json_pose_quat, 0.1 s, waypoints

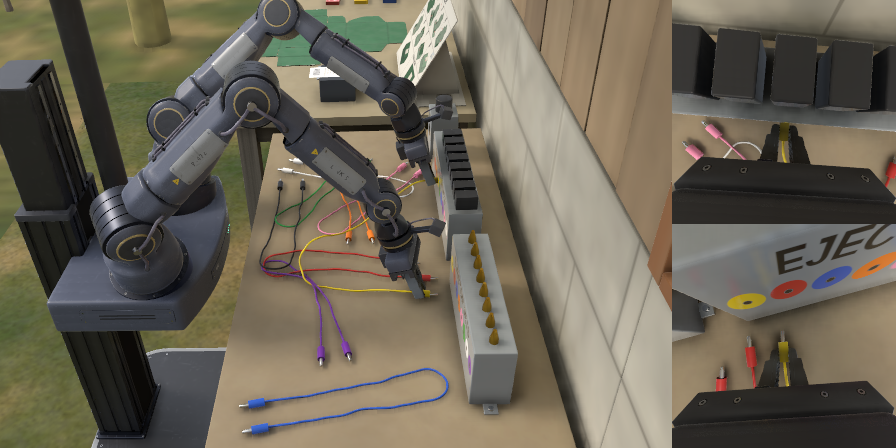R 600 -149 818, 34 -5 -94, -18 -98 -1, 12. L 646 175 877, 35 0 -94, 0 -100 0, 12. Base. Camera 504 -1188 1741, -5 81 -59, 100 3 -4
{"right": {"position": [0.600, -0.149, 0.818], "rotation": [0.012, 0.981, -0.087, 0.174], "gripper": 0.012}, "left": {"position": [0.646, 0.175, 0.877], "rotation": [0.002, -0.984, 0.000, -0.177], "gripper": 0.012}, "base": [0.000, 0.000, 0.000]}

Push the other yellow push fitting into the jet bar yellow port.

{"right": {"position": [0.596, -0.149, 0.824], "rotation": [0.013, 0.981, -0.087, 0.172], "gripper": 0.000}, "left": {"position": [0.646, 0.174, 0.877], "rotation": [0.000, -0.984, 0.000, -0.177], "gripper": 0.027}}
